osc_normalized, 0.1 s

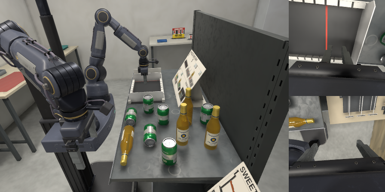R 231 -469 275, 0 0 -100, 0 -100 0, 110. L 371 307 115, 0 1 -100, 0 -100 -1, 26. Base. Camera 439 -827 652, -6 86 -50, 100 3 -7

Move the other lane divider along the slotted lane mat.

[0.000, 0.000, 0.000, 0.000, 0.000, 0.000, -1.00, -0.002, -0.118, -0.003, 0.000, 0.000, 0.000, 0.53, 0.000, 0.000, 0.000]
